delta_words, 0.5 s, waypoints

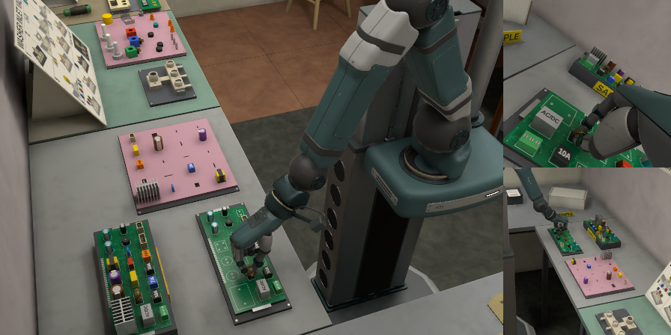R -6 876 666, -3 99 -17, -96 -8 -27, 0, tips 17 41 123, 19 54 124, 7 44 64. Base. Camera 909, 0 67 74, 100 0 0

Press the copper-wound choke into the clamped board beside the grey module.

R right 1 down 9 near 1 tipaway 0t503527487i502474487m500501499 B500500500
